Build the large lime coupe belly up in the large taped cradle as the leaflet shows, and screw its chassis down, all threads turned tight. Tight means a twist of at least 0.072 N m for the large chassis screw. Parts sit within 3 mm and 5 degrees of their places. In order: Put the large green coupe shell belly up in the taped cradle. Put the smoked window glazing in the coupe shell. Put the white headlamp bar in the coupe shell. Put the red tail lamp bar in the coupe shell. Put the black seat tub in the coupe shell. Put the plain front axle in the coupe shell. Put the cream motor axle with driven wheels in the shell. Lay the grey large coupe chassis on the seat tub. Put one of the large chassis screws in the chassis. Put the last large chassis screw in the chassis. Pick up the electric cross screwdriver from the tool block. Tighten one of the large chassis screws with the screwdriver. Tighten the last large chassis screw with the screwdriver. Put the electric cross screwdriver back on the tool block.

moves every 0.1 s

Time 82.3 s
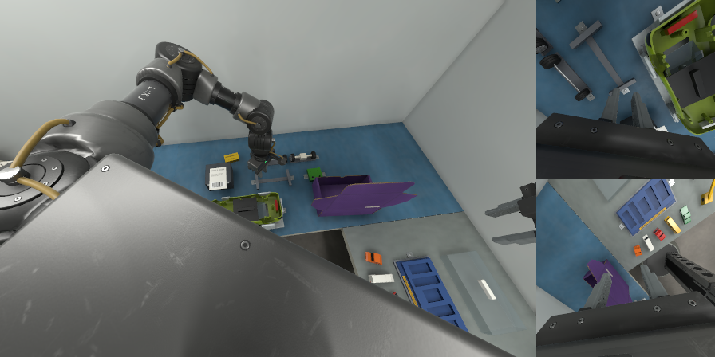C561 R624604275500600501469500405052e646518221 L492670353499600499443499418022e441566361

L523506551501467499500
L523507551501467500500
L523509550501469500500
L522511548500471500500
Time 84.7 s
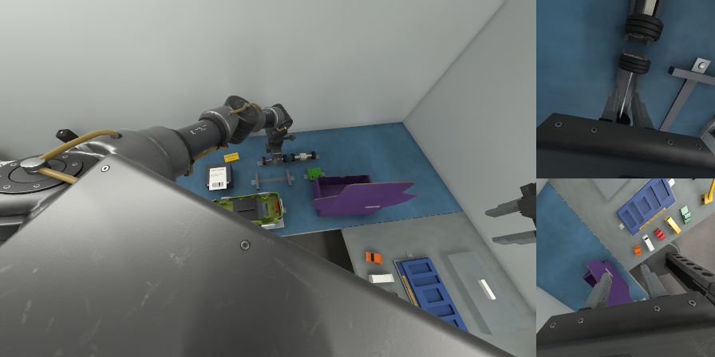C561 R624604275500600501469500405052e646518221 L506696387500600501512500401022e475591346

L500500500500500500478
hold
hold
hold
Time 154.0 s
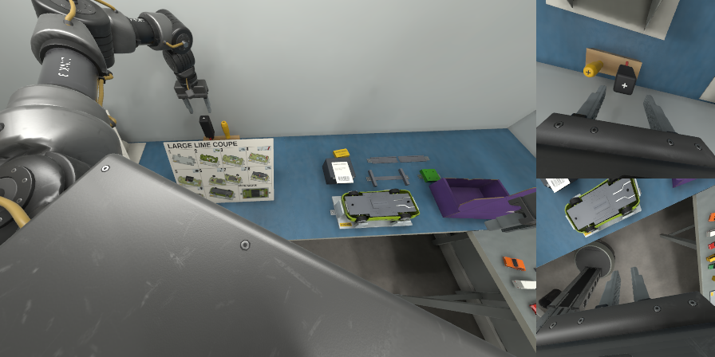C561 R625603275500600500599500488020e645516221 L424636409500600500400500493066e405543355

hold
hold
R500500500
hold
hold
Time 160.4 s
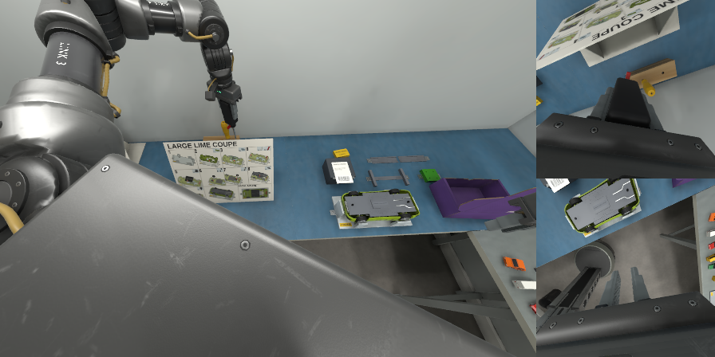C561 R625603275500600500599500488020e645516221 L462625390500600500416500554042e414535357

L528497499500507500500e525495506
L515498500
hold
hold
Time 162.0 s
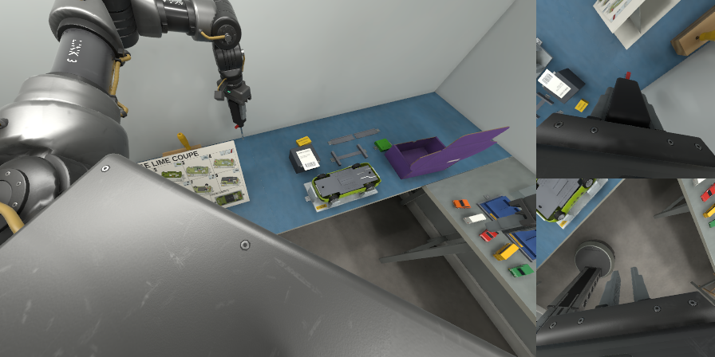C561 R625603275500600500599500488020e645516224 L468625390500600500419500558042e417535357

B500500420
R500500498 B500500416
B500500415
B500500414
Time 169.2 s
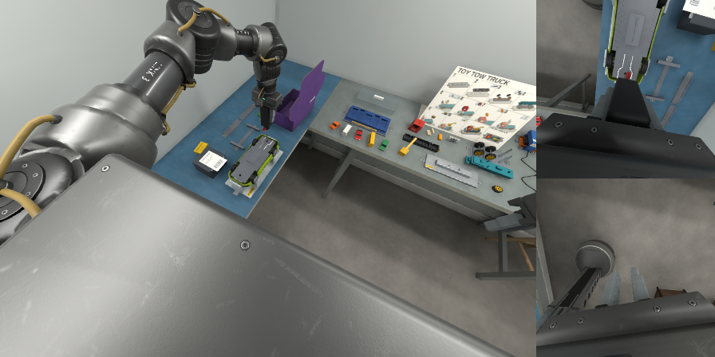C561 R625603275500600500599500488020e645516221 L496641403499600500416499554042e457548361

hold
hold
hold
hold
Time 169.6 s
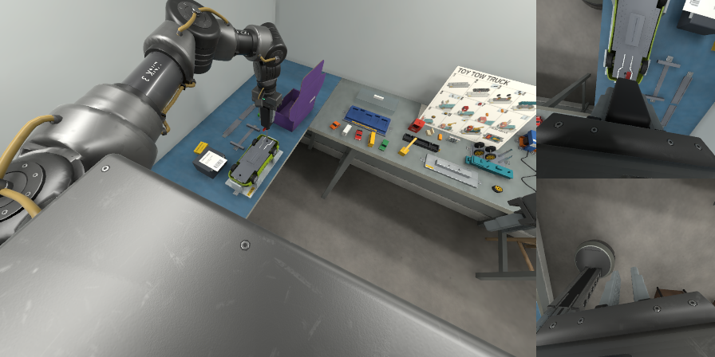C561 R625603275500600500599500488020e645516221 L496641403499600500416499554042e457548361

hold
hold
hold
hold
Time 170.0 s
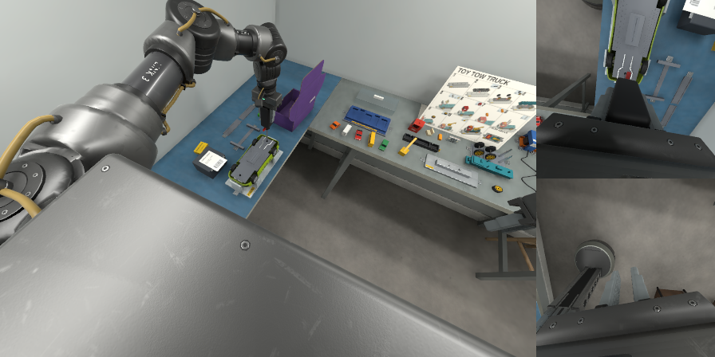C561 R625603275500600500599500488020e645516221 L496641403499600500416499554042e457548361

hold
hold
hold
L500503500
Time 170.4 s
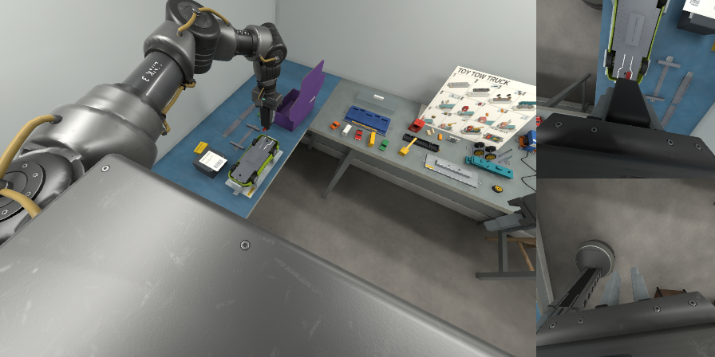C561 R625603275500600500599500488020e645516221 L496641403499600500416499554042e457548361

hold
hold
hold
L499503501
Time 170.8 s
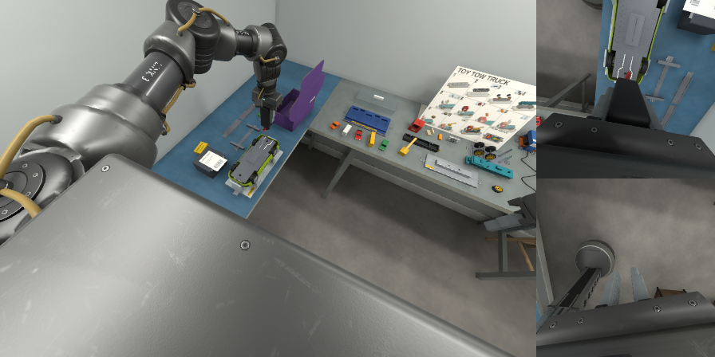C561 R625603275500600500599500488020e645516221 L496641403499600500416499554042e457548361

hold
hold
L500504500
hold
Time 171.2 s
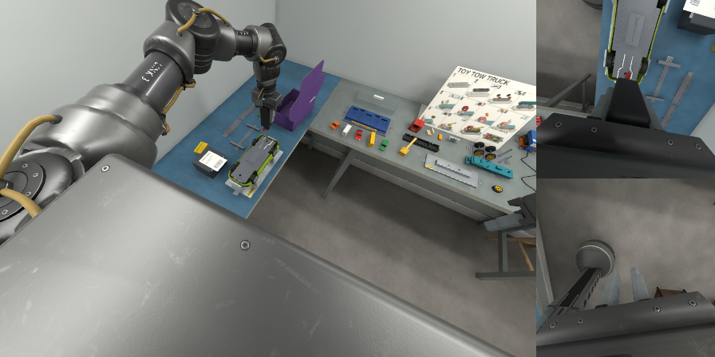C561 R625603275500600500599500488020e645516221 L496641403500600500416499554042e457548362

hold
hold
hold
hold
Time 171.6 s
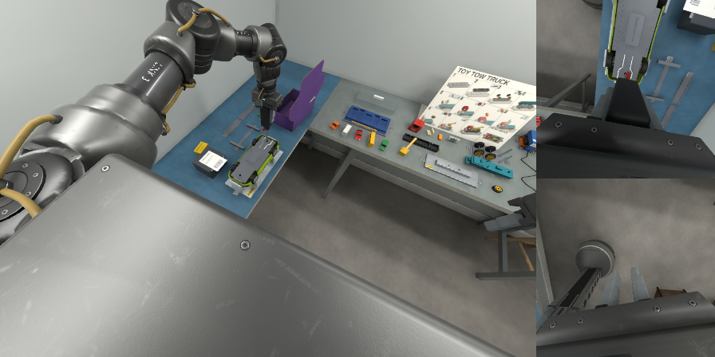C561 R625603275500600500599500488020e645516221 L496641403500600500416499554042e457548361

hold
hold
hold
L500504500
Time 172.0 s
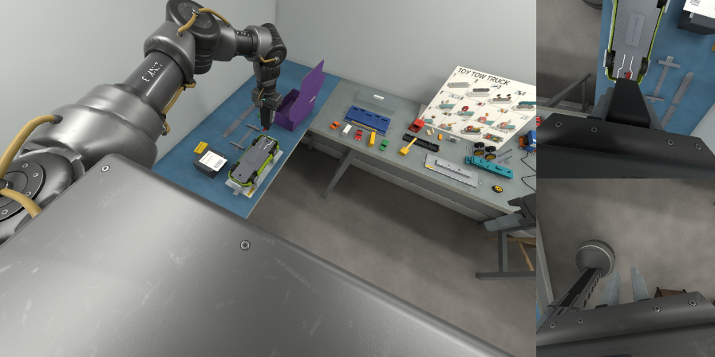C561 R625603275500600500599500488020e645516221 L496641403500600500416499554042e457548361

hold
hold
hold
L500504501
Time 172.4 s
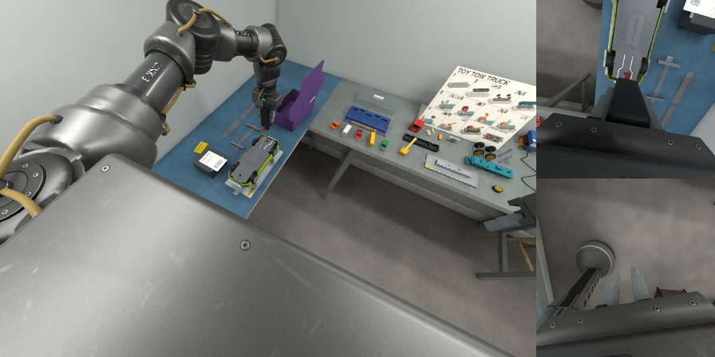C561 R625603275500600500599500488020e645516221 L496642403499600501416499554042e457549362

hold
hold
hold
L499505500
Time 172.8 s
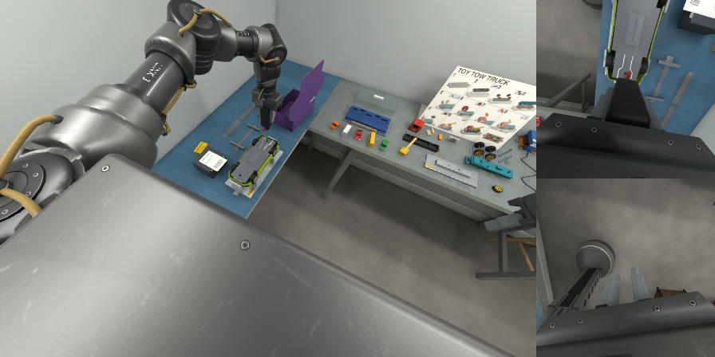C561 R625603275500600500599500488020e645516221 L496642403499600500416499554042e457549361

hold
hold
hold
L500504501
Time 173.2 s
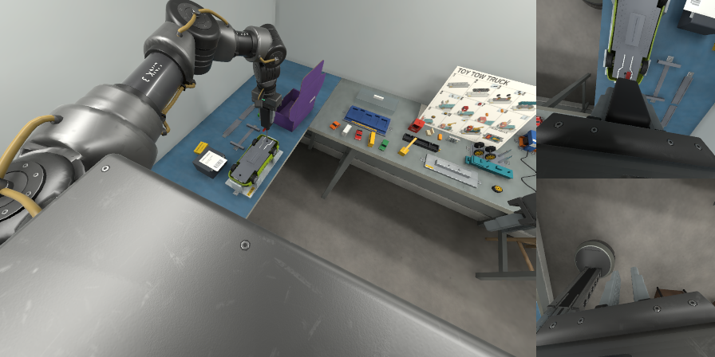C561 R625603275500600500599500488020e645516221 L496642403500600501416499554042e457549362

hold
hold
hold
hold
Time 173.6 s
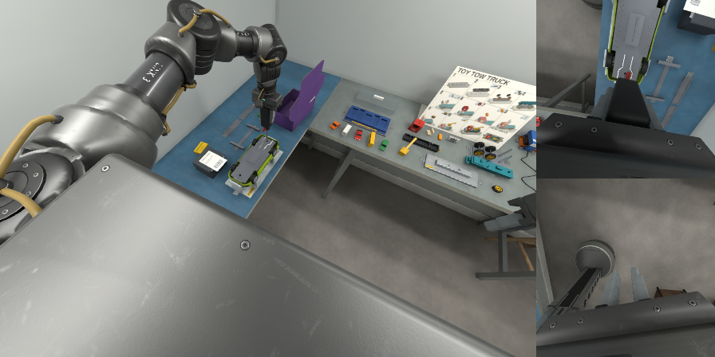C561 R625603275500600500599500488020e645516221 L496642403499600500416499554042e457549361

hold
L500503500
hold
L500503500500501500500
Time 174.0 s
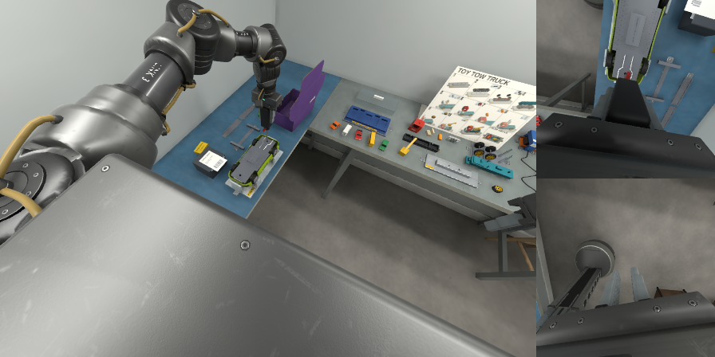C561 R625603275500600500599500488020e645516221 L496642403500600500415500552042e457549361

hold
hold
hold
hold
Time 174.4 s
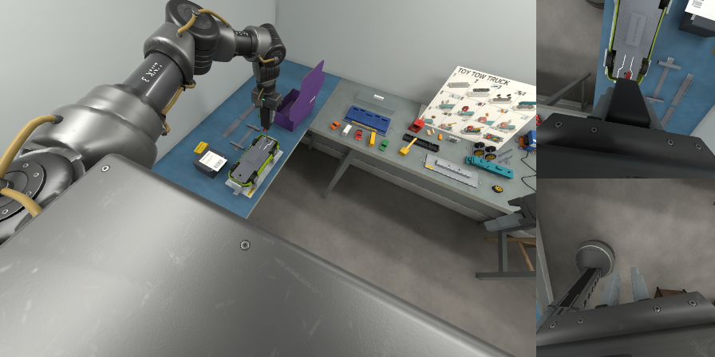C561 R625603275500600500599500488020e645516221 L496642403500600500414500552042e456549361

hold
L500501500500501500500
L500499500500499500500
L500498500500498500500
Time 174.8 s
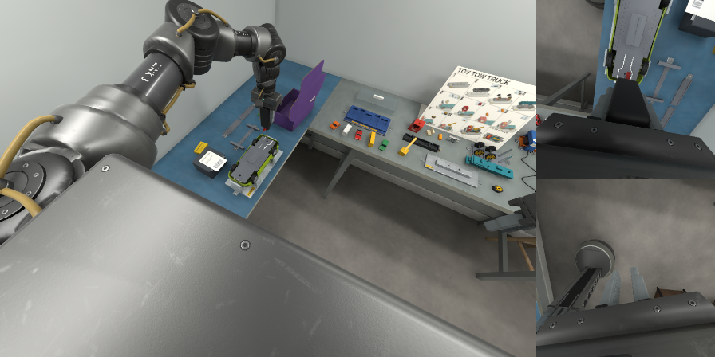C561 R625603275500600500599500488020e645516221 L495642403500600500414500551042e456549361

L500498500500498500500
L500497500
L500496500
L500494499
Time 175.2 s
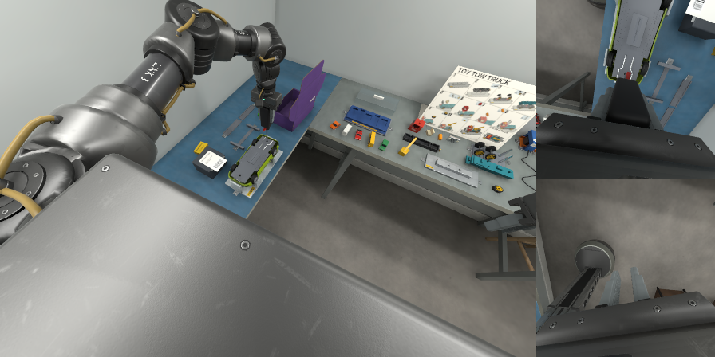C561 R625603275500600500599500488020e645516220 L495641403500600500413500550042e456549361

L500492499
L500491499
L500490500
L500493500
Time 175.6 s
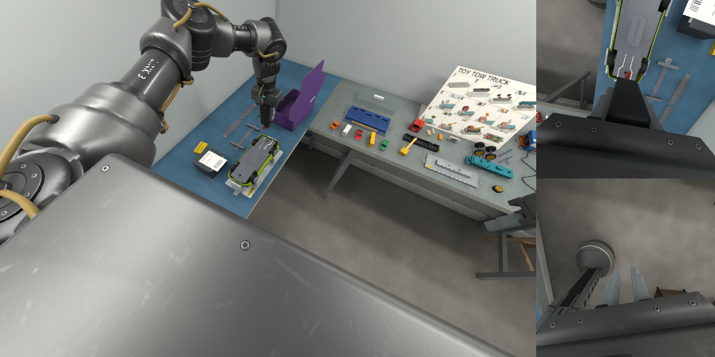C561 R625603275500600500599500488020e645516221 L496638403500600500413500550042e456547361

hold
hold
L499488499500501500500
L497477496500503500500
L490470484500508500500
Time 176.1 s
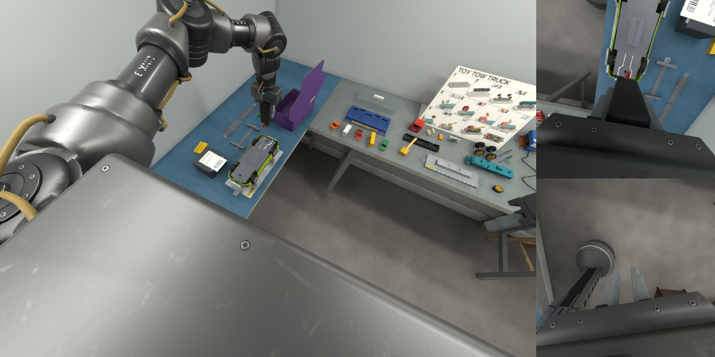C561 R625603275500600500599500488020e645516220 L495634402500600500414500551042e454544361

L481473469500514500500e459474501
L473479458500520500500e448476499
L468487452500523500500e446481496
L466494449499525500500
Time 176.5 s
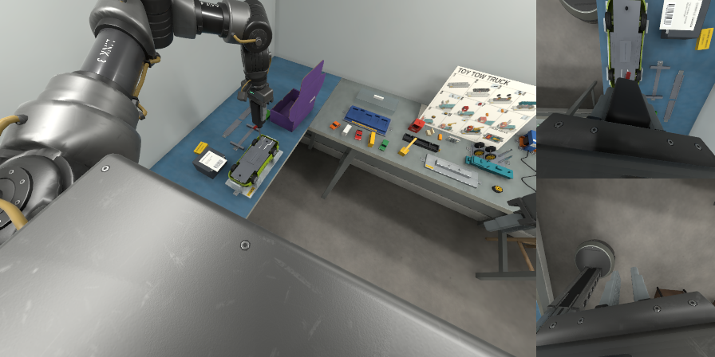C561 R625604275500600500599500488020e645516221 L486626388500600501429499571042e435535361

L467498449499526500500
L468501450499527500500
L468505450499526501500e463500492
L470510453499522501500e470503493
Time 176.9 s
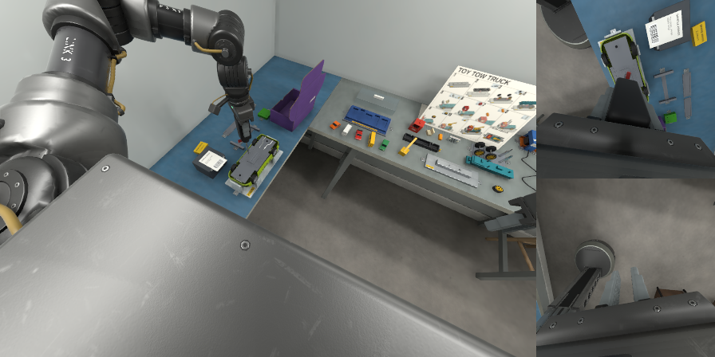C561 R625603275500600500599500488020e645516220 L473626368500600501459499591042e418533358

L474515458499518500500e476507494
L482520471499513500500
L490520485499508500500
L497513495
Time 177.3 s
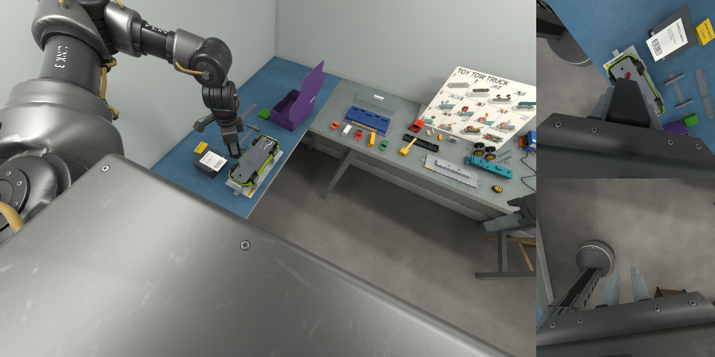C561 R625604275500600500599500488020e645516221 L465634356500600500477500597042e411538357

L500504499500501500500
hold
hold
hold
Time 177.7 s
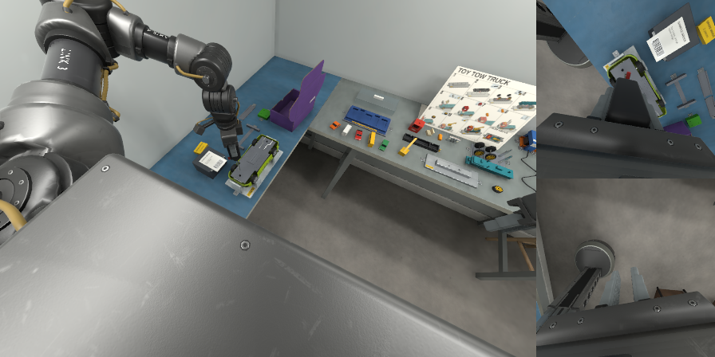C561 R625604275500600500599500488020e645516221 L465635355500600500478500598042e411539357

hold
L499501495
L499504490
L499508491
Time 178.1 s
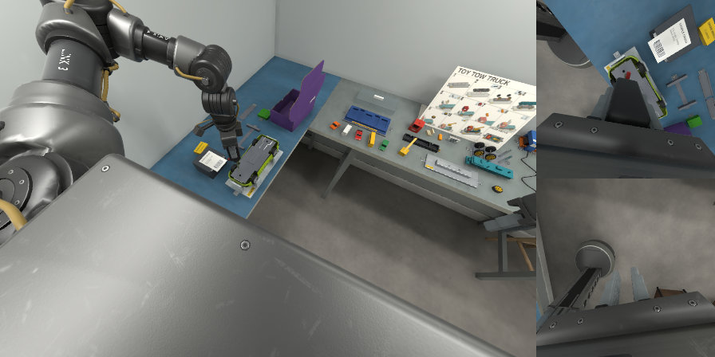C561 R625604275500600500599500488020e645516220 L465636353500600500478500598042e411539357

L499510496
L499510499
L499509500
L500506500
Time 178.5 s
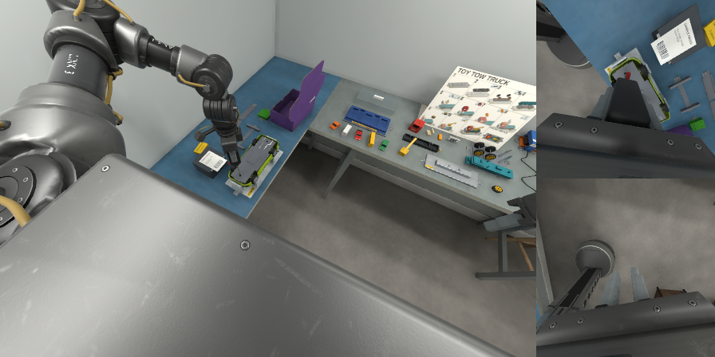C561 R625604275500600500599500488020e645516221 L464640353500600500478500598042e411542357

L500504499
L500502499
hold
hold
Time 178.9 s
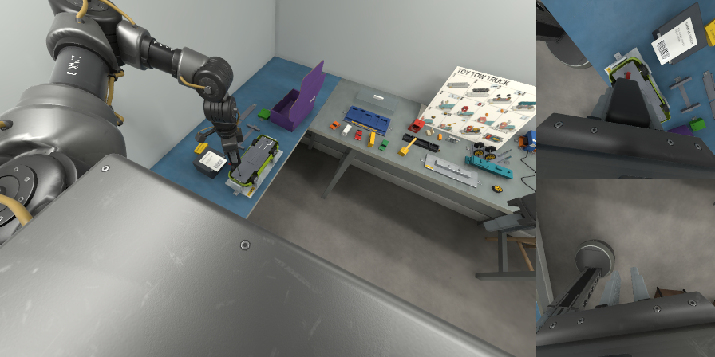C561 R625604275500600500599500488020e645516221 L465641353500600500478500598042e411543358

hold
hold
L499503500
L499504500
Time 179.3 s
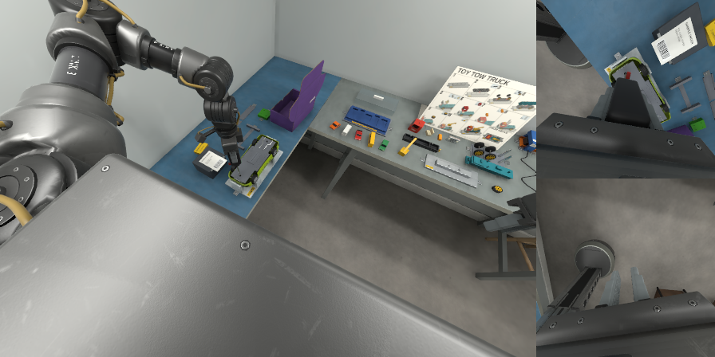C561 R625604275500600500599500488020e645516221 L465641353500600500478500598042e411543358

hold
hold
hold
hold
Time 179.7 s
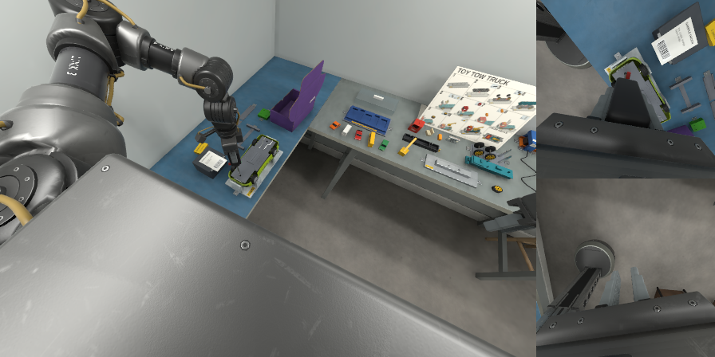C561 R625604275500600500599500488020e645516221 L465641353500600500478500598042e411543358

L500503500
hold
hold
hold
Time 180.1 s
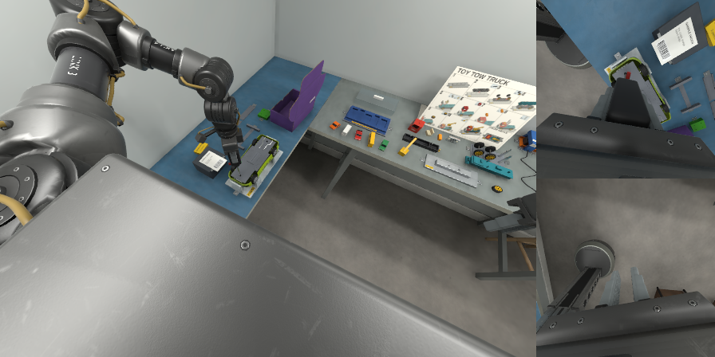C561 R625604275500600500599500488020e645516221 L465641353500600500478500598042e412543358

L499503500
hold
hold
hold
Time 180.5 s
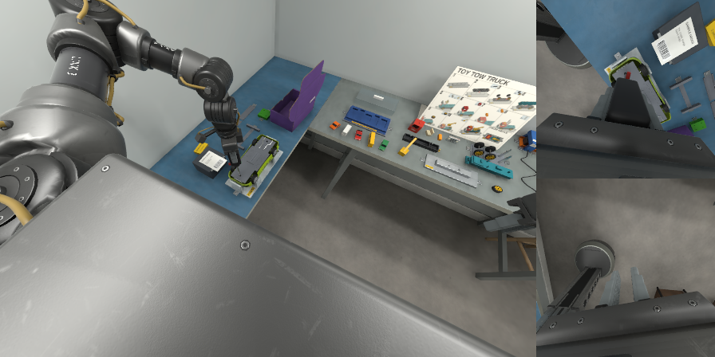C561 R625604275500600500599500488020e645516221 L465641353500600500478500598042e411543358

L500503500
hold
hold
hold
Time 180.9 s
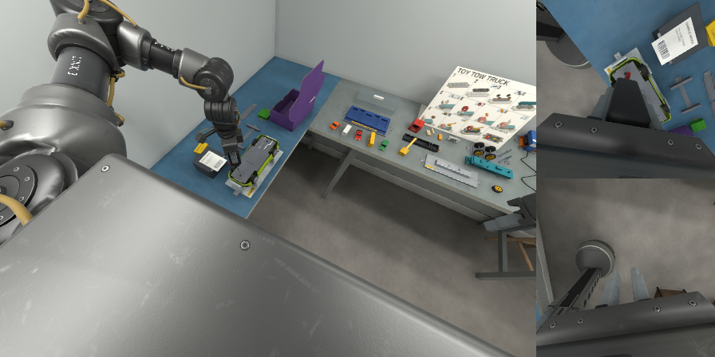C561 R625604275500600500599500488020e645516221 L465641353500600500478500598042e412543358

L499503500
hold
L499504500
hold
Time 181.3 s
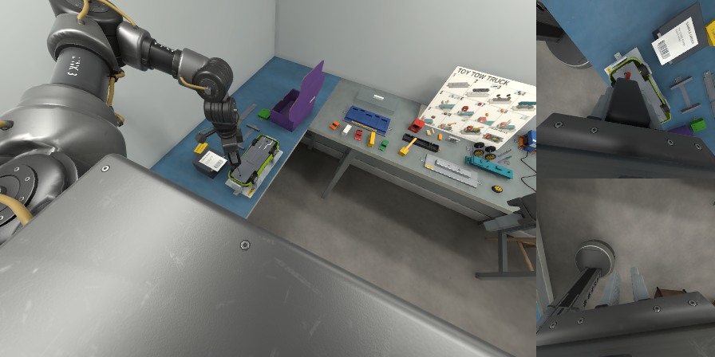C561 R625604275500600500599500488020e645516221 L465642353500600500478500598042e411543358

hold
hold
hold
hold
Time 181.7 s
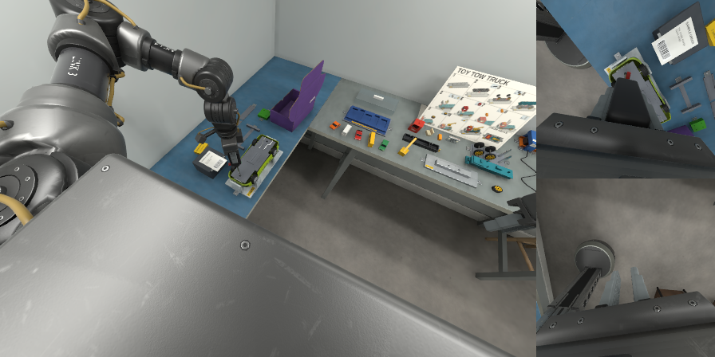C561 R625604275500600500599500488020e645516221 L465642353500600500478500598042e411544358

hold
L500504500
hold
hold
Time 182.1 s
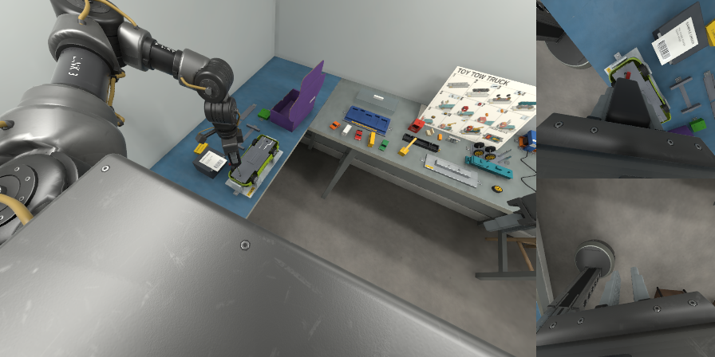C561 R625604275500600500599500488020e645516221 L465642353500600500478500598042e412544358

L499504500
hold
hold
hold
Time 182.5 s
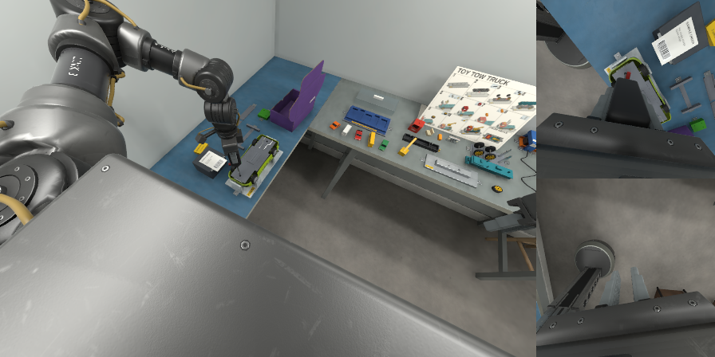C561 R625604275500600500599500488020e645516221 L465642353500600500478500598042e411544358

hold
L500504500
hold
hold
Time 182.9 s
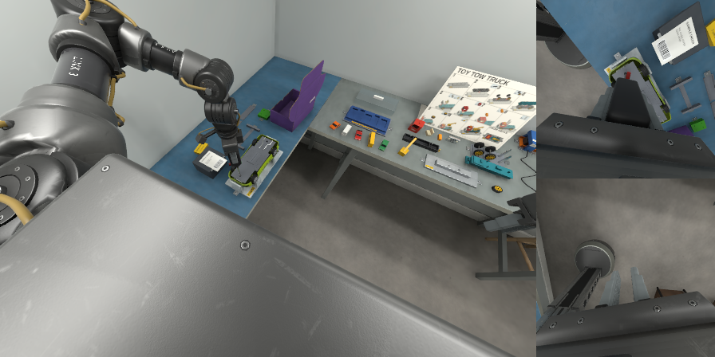C561 R625604275500600500599500488020e645516221 L465642353500600500478500598042e412544358

L499504500
hold
L499504500
hold
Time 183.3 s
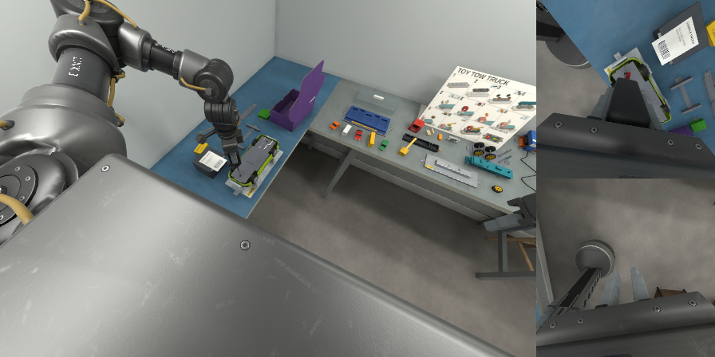C561 R625604275500600500599500488020e645516221 L465642353500600500478500598042e411544358

hold
L500505500
hold
L500504500
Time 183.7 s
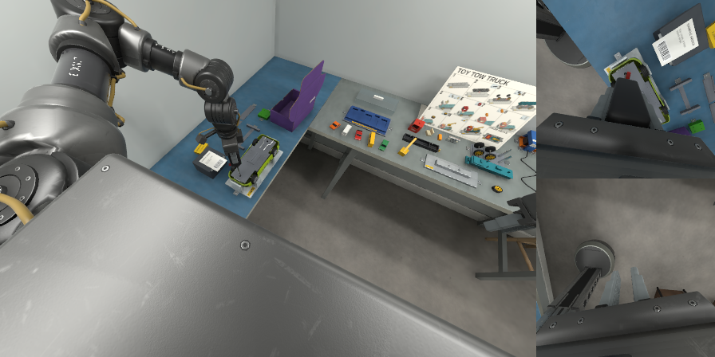C561 R625604275500600500599500488020e645516221 L465642353500600500476500597042e412544358

hold
hold
L500502499500501500500
L500501500500499500500
L500500500
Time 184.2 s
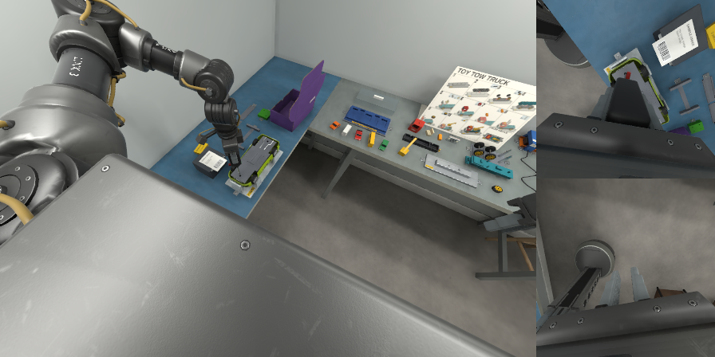C561 R625604275500600500599500488020e645516221 L465642353500600500476500597042e412544358

L500499500500498500500
hold
L500498499
L500496499
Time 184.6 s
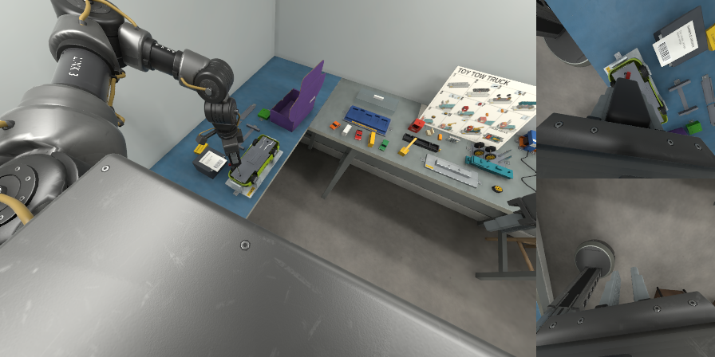C561 R625604275500600500599500488020e645516221 L465642353500600500474500597042e412544358

L500493500
L500490500
L500489499
hold
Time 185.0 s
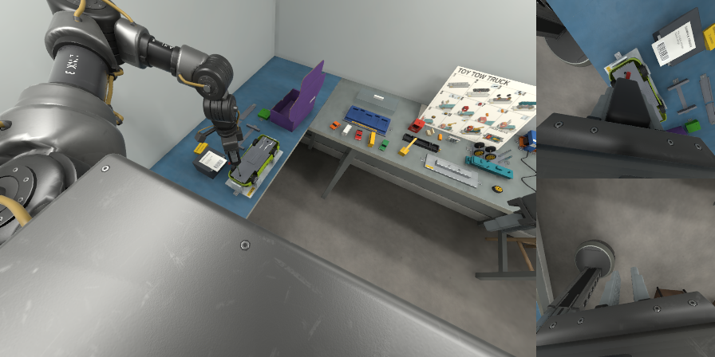C561 R625604275500600500599500488020e645516221 L465639352500600500474500597042e411542357

L500497500
hold
hold
hold
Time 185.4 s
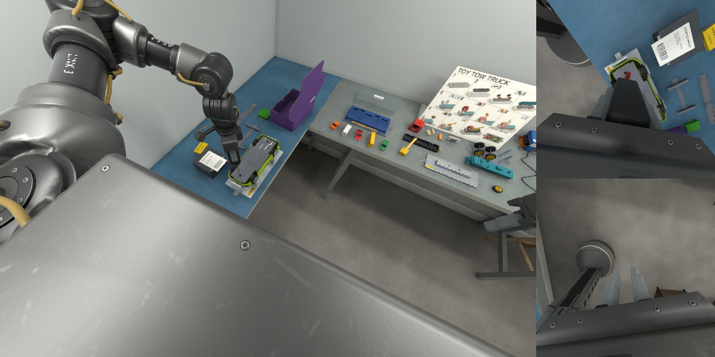C561 R625604275500600500599500488020e645516221 L465639353500600500474500597042e411542357

L499488500500499500500e498490498
L497477503500496500500e493483496
L491469515500489500500e485480492
L483468527500482500500e479483489
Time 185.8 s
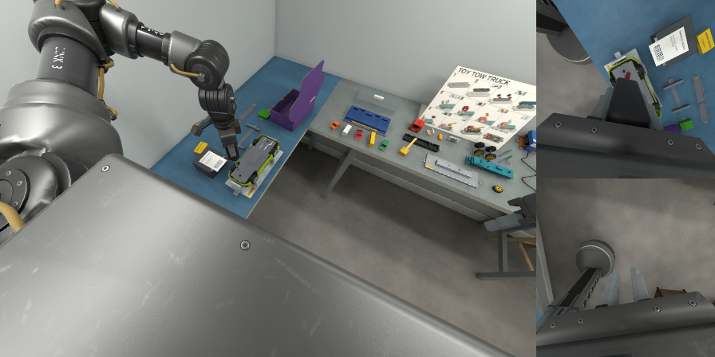C561 R625604275500600500599500488020e645516221 L463631355500600500467500595042e408536356

L476471538500475500500e477488488
L472476544500472500500e479491489
L472482545500473500500e484494491
L474485542501476500500e489494493
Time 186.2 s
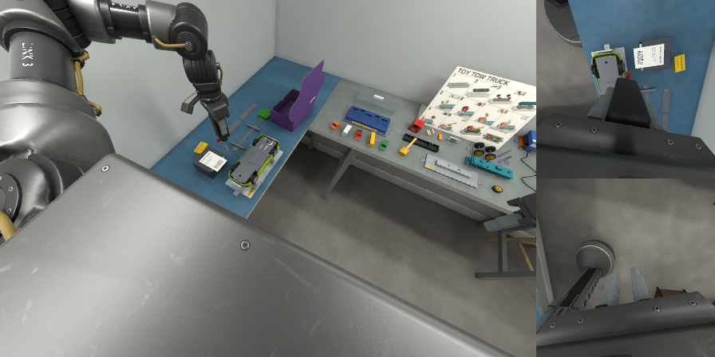C561 R625604275500600500599500488020e645516221 L453622372500600499436501577042e400532351

L480488533501482500500
L485490524501488500500
L492495513
hold
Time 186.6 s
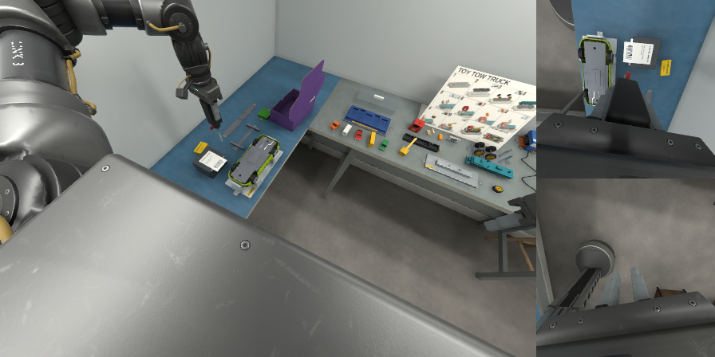C561 R625603275500600500599500488020e645516221 L446618382501600500423501564042e398531350

L500499500500500501500
hold
hold
B500500502
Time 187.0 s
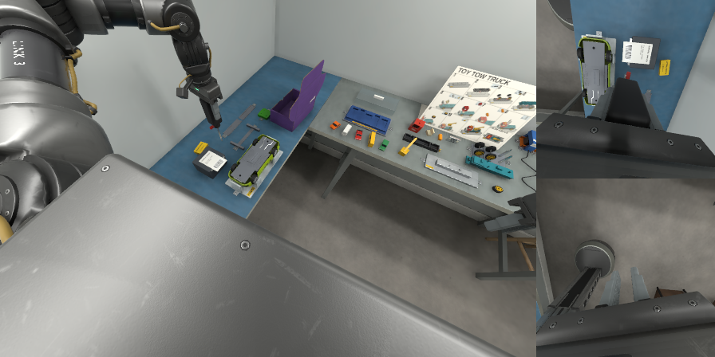C561 R625603275500600500599500488020e645516221 L446618382500600500423500564042e398531350

B501500508
B501500517
B502500528
L498500500 B503500537
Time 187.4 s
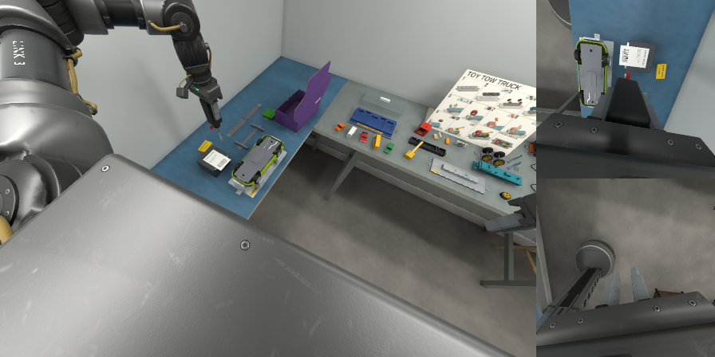C561 R625604275500600500599500488020e645516221 L446618382500600500423500564042e398531350

R498499501 L497500500 B504500546
B504500553
R499500501 B505500561
L499498499 B505500568
